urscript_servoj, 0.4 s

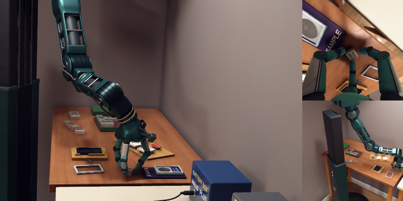R joints 44 22 67 39 -79 101, 444 -252 885, 0 0 -100, -86 -51 0, 43, tips 0 -30 152, 26 15 152, -26 15 152. Torso joints 826. Base. Camera 814 -1527 1393, -23 95 -21, 96 25 7
servoj([0.7598, 0.3777, 1.1742, 0.6816, -1.3847, 1.7686])
rq_move(180)
set_thumb([0.000, -0.030, 0.152])
set_index([0.026, 0.015, 0.152])
set_middle([-0.026, 0.015, 0.152])
set_torso([0.826])
set_base([0.000, 0.000, 0.0000])

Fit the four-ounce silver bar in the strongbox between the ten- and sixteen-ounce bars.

servoj([0.7606, 0.3801, 1.1461, 0.6857, -1.3642, 1.7510])
rq_move(185)
set_thumb([0.000, -0.028, 0.152])
set_index([0.024, 0.014, 0.152])
set_middle([-0.024, 0.014, 0.152])
set_base([0.000, 0.000, 0.0005])
